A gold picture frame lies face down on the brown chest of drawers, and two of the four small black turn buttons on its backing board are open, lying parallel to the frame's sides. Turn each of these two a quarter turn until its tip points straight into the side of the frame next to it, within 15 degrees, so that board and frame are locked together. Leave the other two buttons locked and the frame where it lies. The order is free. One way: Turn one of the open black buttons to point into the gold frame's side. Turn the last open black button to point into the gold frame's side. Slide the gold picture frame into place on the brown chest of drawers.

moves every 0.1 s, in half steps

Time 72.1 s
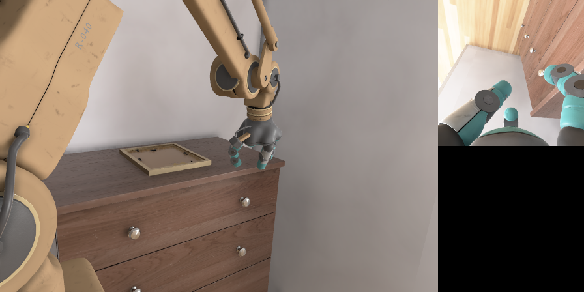C515 R528559440510597521464484592054t500489620i549528620m460523620e474457347

R428500614514512498500
R430502614514512498500
R429504616514512498500
R429506616514512500500
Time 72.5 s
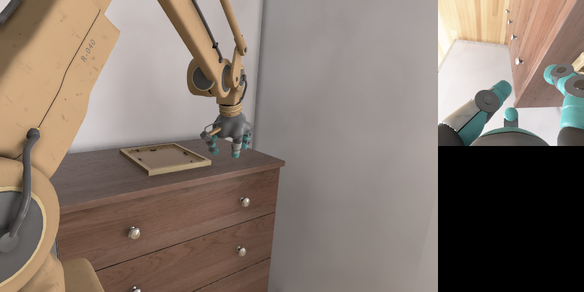C515 R513559465514595529472475593054t500489620i549528620m460523620e470463358

R430506614514512500500
R430508614514512500500
R430510614514510500500
R432512611514510500500
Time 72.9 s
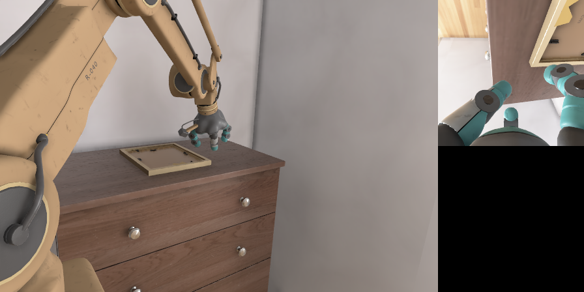C515 R498561489517592537480467592054t500489620i549528620m460523620e465472371

R439512601514510500500
R445510590512508499500
R450510583512508499500
R457510571510506499500
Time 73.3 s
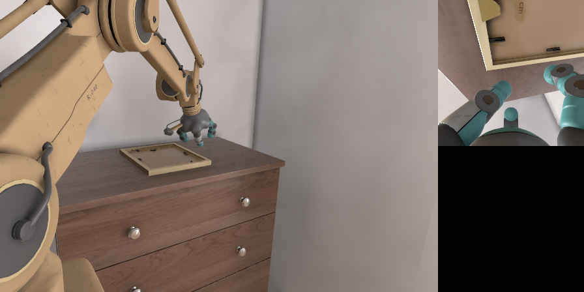C515 R486564508520588543486459590054t500489620i549528620m460523620e461485381

R464508560508506499500
R474506545506504501500
R480506534506504501500
R487504525
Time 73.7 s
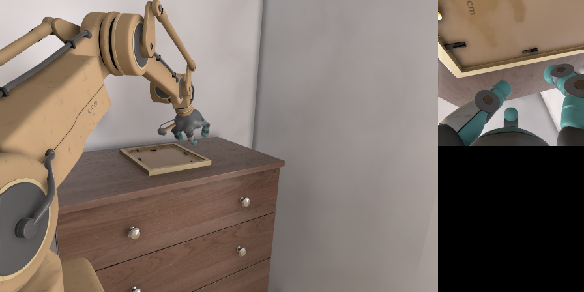C515 R481565517521587545489456589054t500489620i549528620m460523620e458494387

R492502515
R495500505502500500500
hold
hold
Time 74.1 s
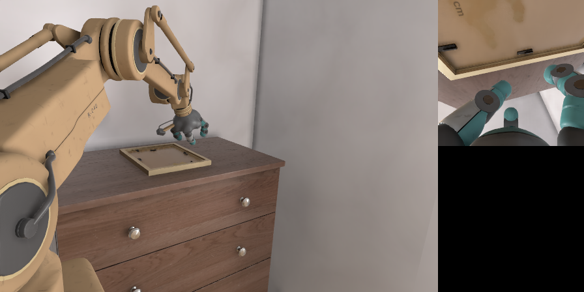C515 R480565519521586546490455589054t500489620i549528620m460523620e457496388

R500498500
Ri509505500
Ri502501502
Ri502501502
Ri501501502
Ri503501501
Ri504502501
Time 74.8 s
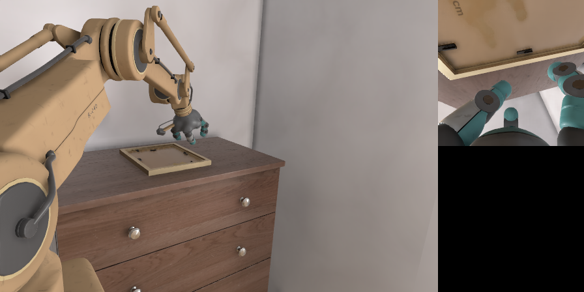C515 R480565519521586546490455589059t500489620i554531622m460523620e457496388

Ri504502500
Ri504502500
Ri504502500
Ri504502500
Ri504502500
Ri504502499
Ri504502499
R502500498i504503499
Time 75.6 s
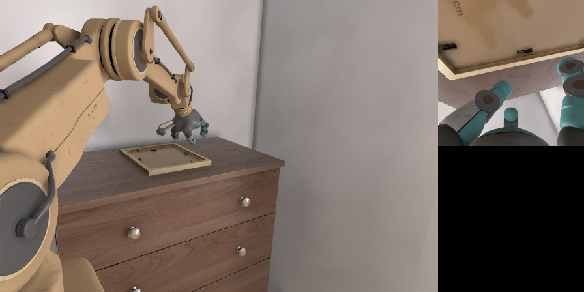C515 R480565519521586546490455589066t500489620i563537622m460523620e457496388

R506506499498506496500
R514514500497514494500i504502499
R520522500495520491500i504502499
R524528499495522489500
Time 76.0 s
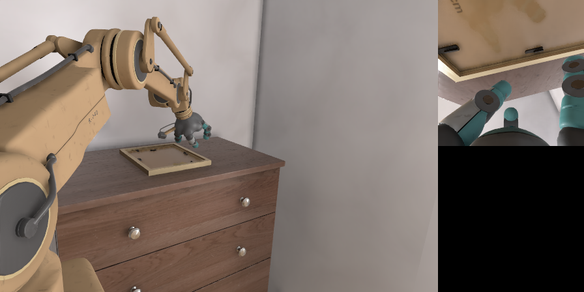C515 R484569519530586541497458591070t500489620i569540620m460523620e457501390

R524528499495522487500
R520524498495520487500
R512518499
R504514500500504498500i501500499
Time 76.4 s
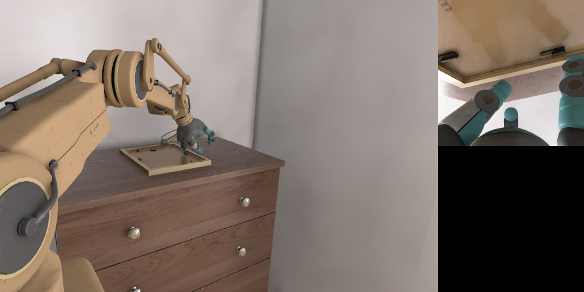C515 R487574519540585535504460592070t500489620i570540620m460523620e456509393

R502508500
R500506500
R500504500i503502498
R500504500
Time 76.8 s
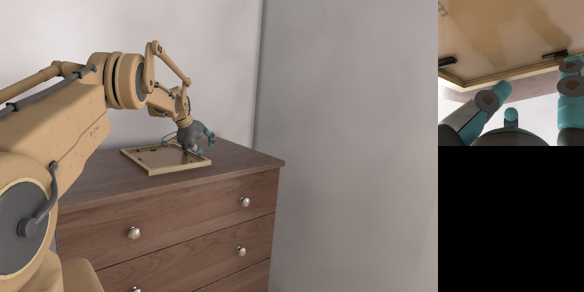C515 R487575519540585535505460591069t500490619i568539621m460523620e456510393

Rt500502499
Rt500503498
Rt500503498
hold
Rt500498501
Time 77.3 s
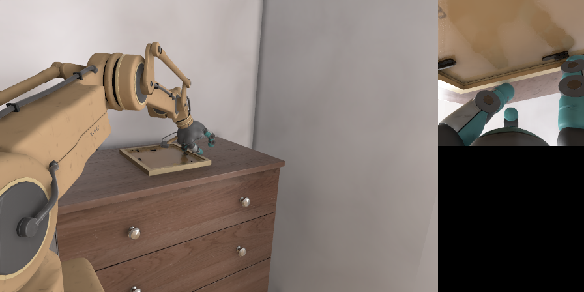C515 R487576519540585535505460591068t500493617i570540620m460523620e456510393

Rt500496502
R500498498
hold
R500498498t500503499
Rt500508496
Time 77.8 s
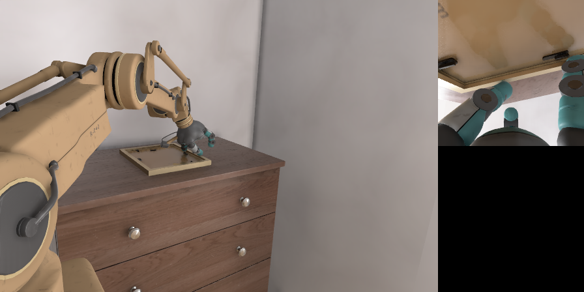C515 R487576519540585535505460591070t500491619i570540620m460523620e456510393

hold
Rt500499500
R500500498t500494503
R498504498502502502500t500493504i501501499
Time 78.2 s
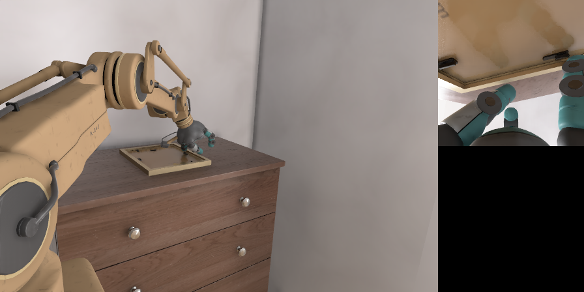C515 R487576519540585535505460591068t500494617i570541619m460523620e456510393

R498504498
R500504498t500498501
R500504500498498500500t500501500
R500504500498494498500t500503499i503502498
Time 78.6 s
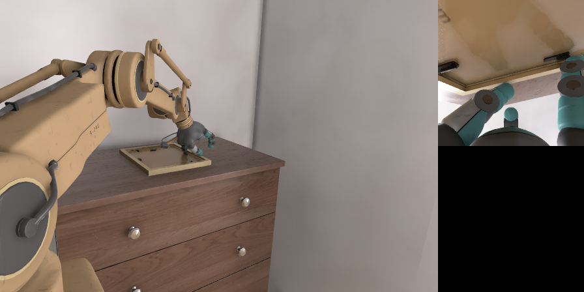C515 R487576519539585536505459591067t500493617i569540620m460523620e456510393

R500502500500490498500t500504497i505503496
R500502500500490500500t500503498
R500502498500490500500t500497502i505503497
R500500500500492500500t500494504i505503496
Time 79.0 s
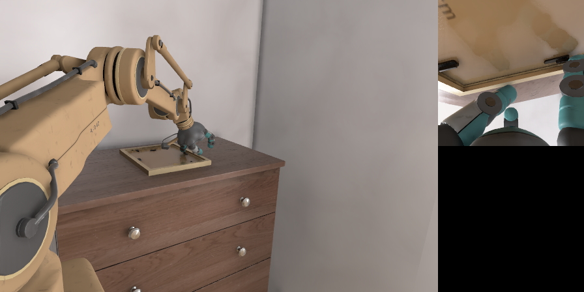C515 R487577519537585539499459591067t500496616i572541619m460523620e457507392

R500500500500496502500t500494504i505503496
R500500498502498504500t500492505i503502498
R500500498503504504500t500489506i501500500
R500500498502510500500t500485507i499499501
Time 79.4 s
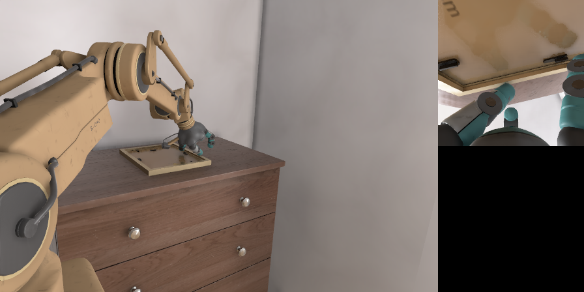C515 R487576519535585540499457590071t500494617i574543617m460523620e457506392

R500502500500512500500t500483508i497498502
Rt500483507i496498502
Rt500485507
Rt500489505i498499501
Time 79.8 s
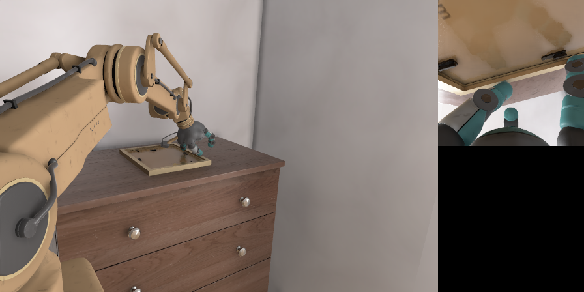C515 R487576519537585539504457590070t500491619i570540619m460523620e457507392

Rt500494503
R500508500496502498500t500499501
R500506500493506493500t500504498
R500506502493506493500t500508495
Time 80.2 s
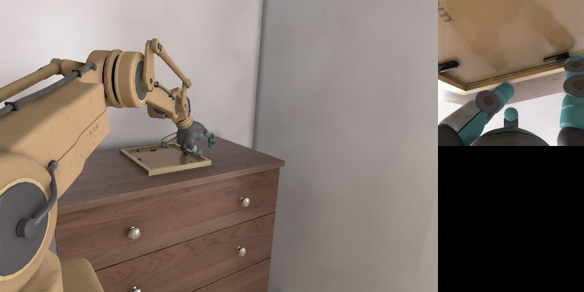C515 R487576518540585535505460591068t500494617i570540619m460523620e456509393

R500504502493502493500t500508494
R500500500495498493500t500503498
R500500498497494496500t500494504i498499501
R498502498498490498500t500491506i496498502
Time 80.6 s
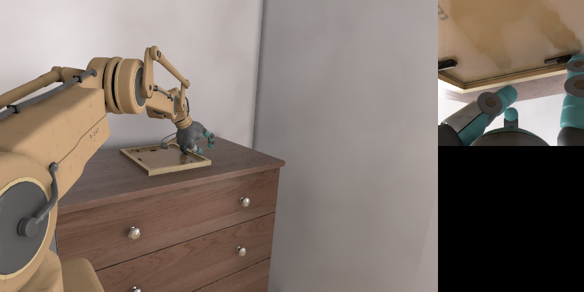C515 R487577519542584534502462592068t500496616i572541618m460523620e456512394

R500502498498488498500t500492505i494497503
R500500498498490498500i492496504
R500502498498492500500t500494503i490494505
R500504498500494502500t500495503
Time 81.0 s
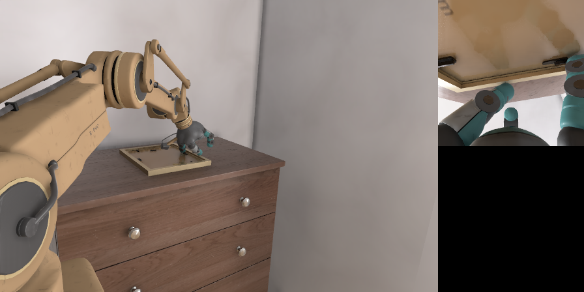C515 R487576519539584537497462592068t500493617i570540619m460523620e456510393

R502504496503498504500i490494505
R502504498503504504500t500498501
R502504498500510502500t500498501i492496504
R502504500498512500500i495497502
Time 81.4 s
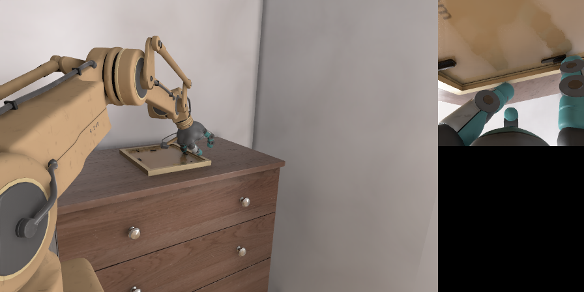C515 R487576519538585537502459591065t500493617i566538622m460523620e456508393

Rt500499501i499499500
Rt500501500i505503497
Rt500502499
R502502500498500498500i508505495
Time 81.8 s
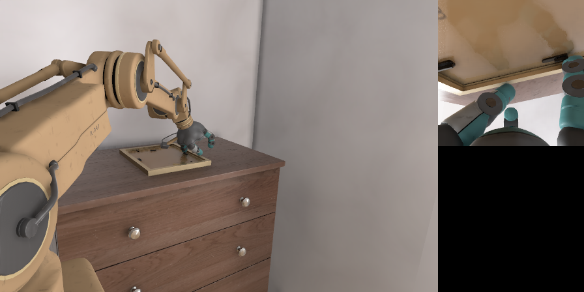C515 R487576519539585536503460591066t500495617i568540620m460523620e456510393

Rt500497501i509505494
Rt500493504i508504495
Rt500489506i502501499
Ri497498502
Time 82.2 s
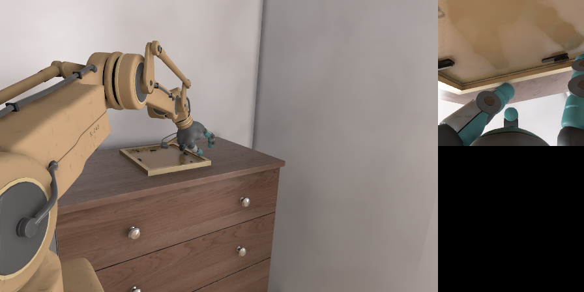C515 R487576519540585536503460592072t500493617i575544616m460523620e456510393

R500496498t500490505i494497504
R500492498502502500500t500490505
R503494492505506507500t500492504
R504500484511510511500t500497502i498499501
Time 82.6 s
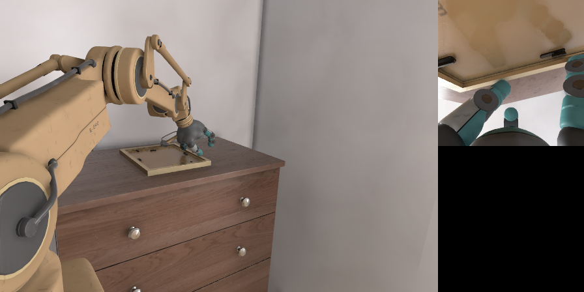C515 R487575518538585537507458590072t500488620i571541619m460523620e456508393

R506506487509508509500t500503499
R503510494t500505497
R500510500t500506497
R500510500
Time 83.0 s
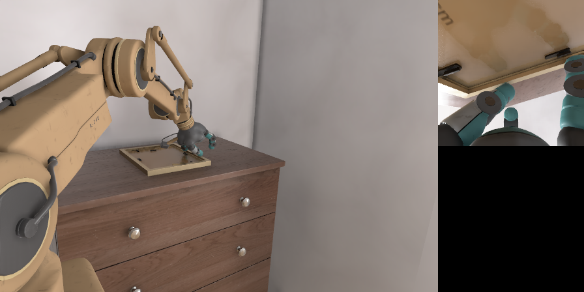C515 R488577517537585538510455589067t500495616i570540620m460523620e457504391

Rt500501500
Rt500496502
Rt500490505
Rt500485508
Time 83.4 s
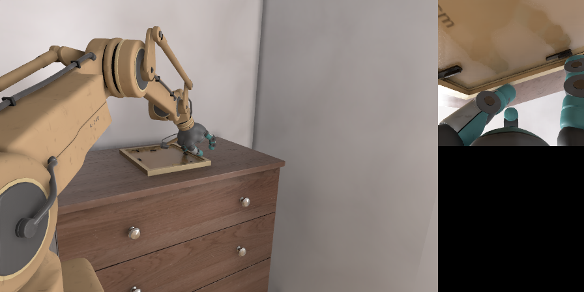C515 R488577516537585538510455589067t500495616i570540620m460523620e457504391

Rt500484508
R500504500496502498500t500486507
R500506500495502495500t500489506
R500508500495500495500t500492505
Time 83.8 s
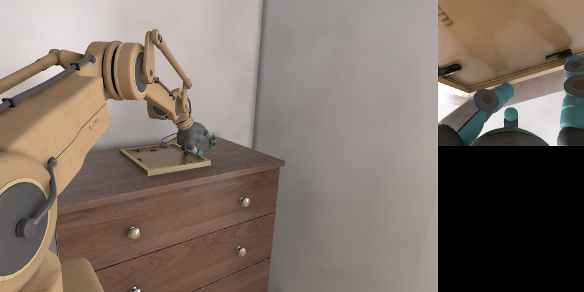C515 R488576517539585536510457590068t500494617i570540620m460523620e457506392

R500506500496498498500t500496503
R502506500498496498500t500497502
R502506500498494500500t500496503
R500506500498492500500t500493504
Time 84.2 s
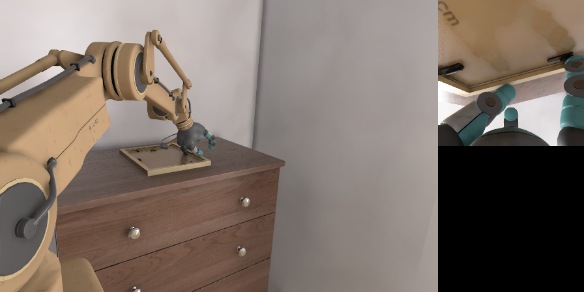C515 R488577516538585537506458591066t500495616i570540619m460523620e456506392

R500504500500492500500t500490505
R500504500500492500500t500487507
R500504502500492500500t500485508i499500501
Rt500486507i499499501
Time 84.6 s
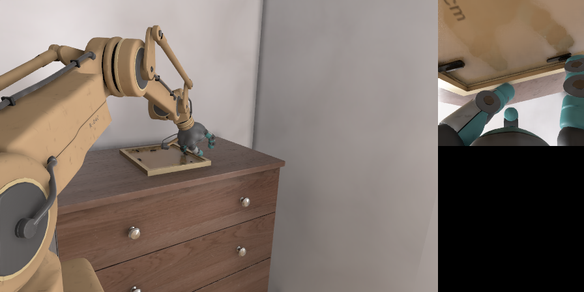C515 R488576517536584539501457590068t500494617i570540619m460523620e457504391

R500508500498498500500t500488506
Rt500489506i499500500
Rt500491505
Rt500493504i501501499
R500508500502504502500t500494504i501500499
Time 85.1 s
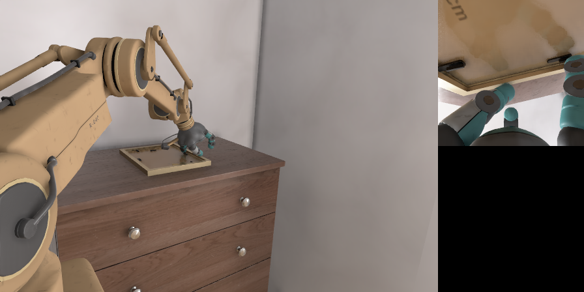C515 R488577517536585539501458591067t500494617i570540619m460523620e457504391

R502508500503510504500t500495503
R502506500502514504500t500495503
R500506502500514500500
R500506502497508496500t500493504i500500501
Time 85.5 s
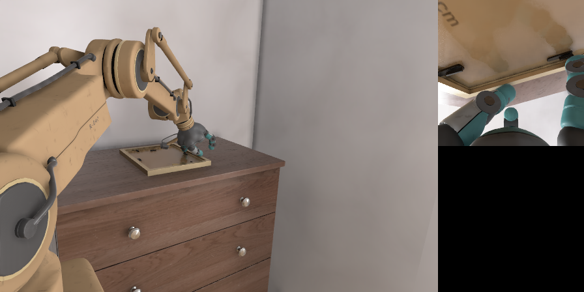C515 R488577516538585537509457590067t500495616i570540619m460523620e457505392

R500506502495502495500
R500506502495500495500
R500506502497498496500i498499501
R502506502496494498500t500495504i500500499
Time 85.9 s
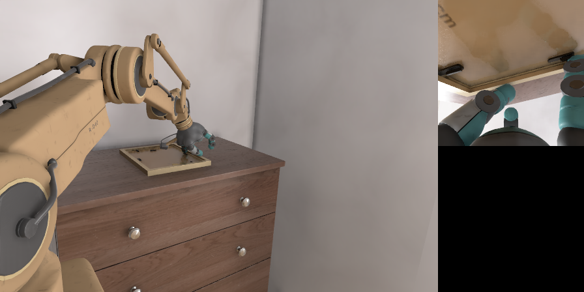C515 R488577516541584535509459591067t500495616i570541619m460523620e456507393

Rt500496503i503502498
R502508500498492498500t500497502i502501498
R500508500498492498500i501500499
R500508500498492498500t500493504i497498501
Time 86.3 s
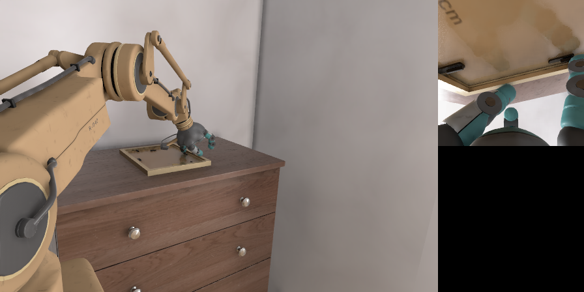C515 R488577516539584536504459591069t500496616i573542617m460523620e456506392

R500506502t500490505i494497503
R500506502498496500500t500488506i494496504
Rt500488507
Rt500490506
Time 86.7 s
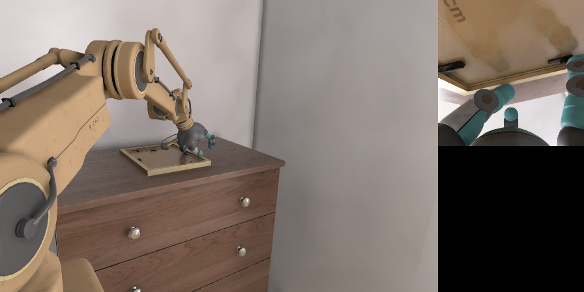C515 R488577517538585538502459591068t500494616i571541619m460523620e457505392

Rt500494504i495497503
Rt500496503i495497503
R502508500502502502500
R502508500505504507500t500494503i494497503
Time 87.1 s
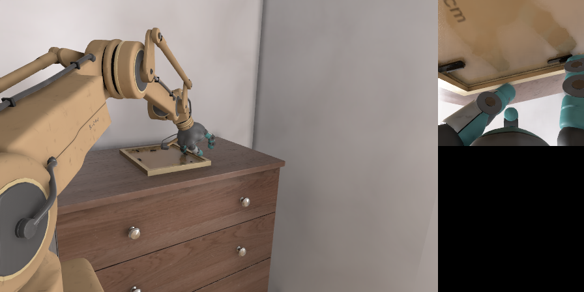C515 R488577516537585538502458591067t500495616i570540620m460523620e457505392

R502506500503508504500t500492505
R502506502500514500500t500489506
R500508502495512495500t500488506i499500500
R500510502491506493500t500488506i503502498
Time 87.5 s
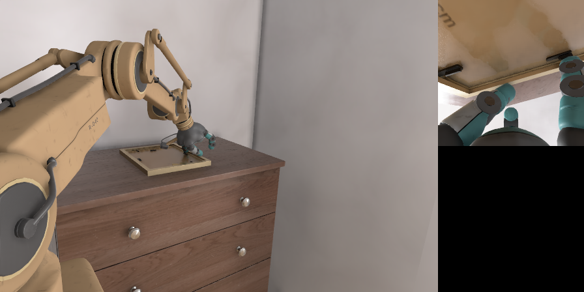C515 R488577516539585536509457590063t500495616i565538622m460523620e456506392

R500512502489502491500t500487507i505503497
R502514502487500488500t500489506i508505495
R502514502491496491500t500492505i508505495
R500516502493492493500t500495503i506504496
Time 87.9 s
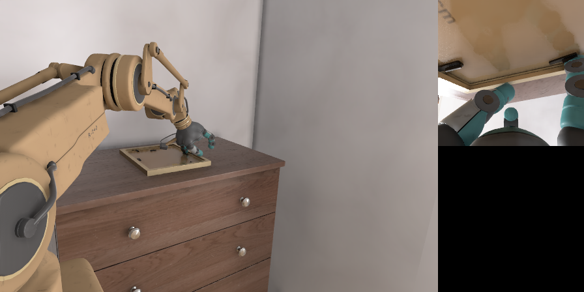C515 R488577516544584531508462592067t500494617i570540619m460523620e455511394

R500516502495486495500t500496503i503502499
R500514502497484496500t500496502i498499501
R498514502497488496500t500496503i495497504
Rt500494504
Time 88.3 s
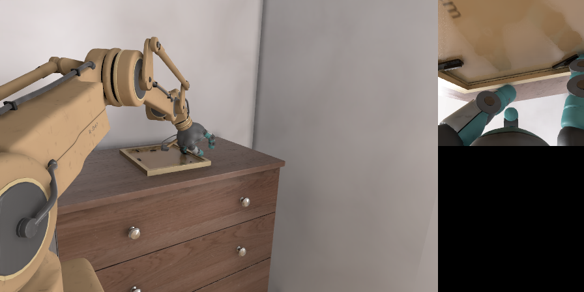C515 R488577517543584534502462592069t500496615i574543617m460523620e456509393

R496512500494494497500t500493504
Rt500491505i493496504
Rt500487507
R498512500498494500500t500486508
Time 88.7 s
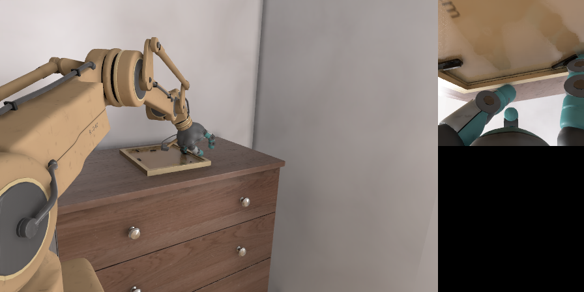C515 R488577517543584534502462592069t500496616i573542618m460523620e456509393

R498510498500492502500t500487507
R498510498500490504500
R498510498500492504500
R498510496500492502500i494497504
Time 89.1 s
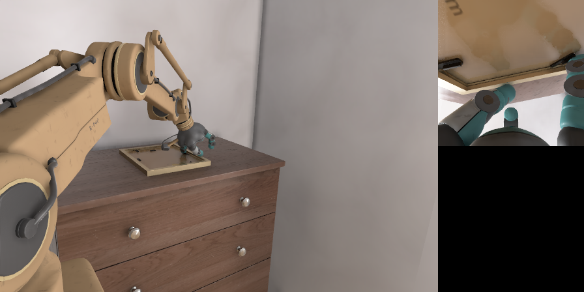C515 R488577516539584537500459591068t500495616i571541619m460523620e456506392

Rt500490506
R500510496498492500500t500492505
Rt500494504i494497503
R500510496498494500500
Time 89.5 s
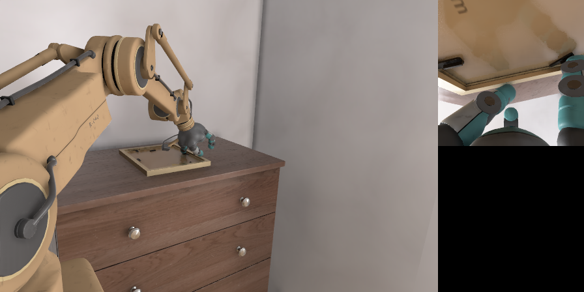C515 R488577516537584540498458591066t500495616i569540620m460523620e457503391

R500510498t500493504i495497503
Rt500491505i495497503
Rt500489506i495497503
Rt500488507i494497503
R502506502t500487507
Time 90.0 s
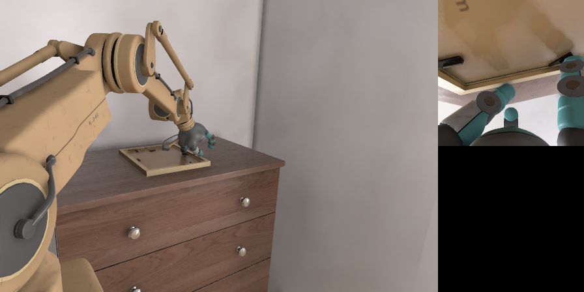C515 R488577516536584540497458591065t500494617i567539621m460523620e457502391

R502500502496500498500
R502496500t500486507
R502492500
R502488498t500490505
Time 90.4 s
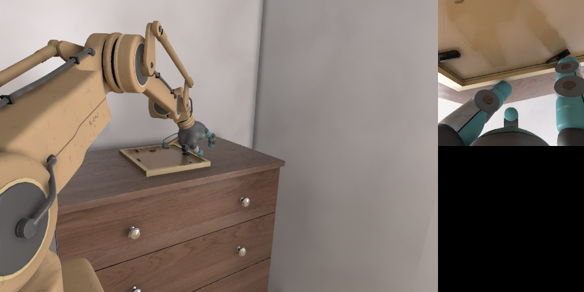C515 R488575516536585539497459591066t500488620i563536623m460523620e457502391

R500490498t500495502
R500494498t500503499
Rt500510495
R500498500t500507497
